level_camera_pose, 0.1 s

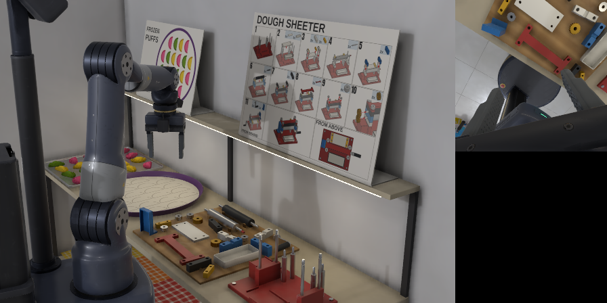R -181 565 1740, -1 100 -1, 100 0 -8, 77. Base. Camera 1669, 0 31 95, 100 0 0
R455641685499600499600500492077 B500500500

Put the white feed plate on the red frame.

R461655690500600499599500512077
